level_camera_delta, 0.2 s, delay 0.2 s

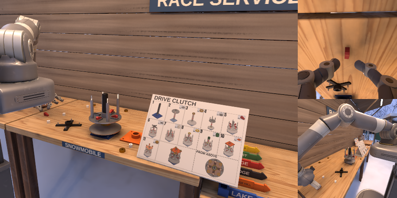R -676 439 1247, 37 91 -18, 44 0 90, 31, tips 0 -28 176, 30 122 159, 0 26 178, -30 125 157. Base. Camera 496, 1 27 96, 100 -5 0

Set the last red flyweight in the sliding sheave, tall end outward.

R500502500500499499501t500500500i500503497m500500500r500500500 B500500500
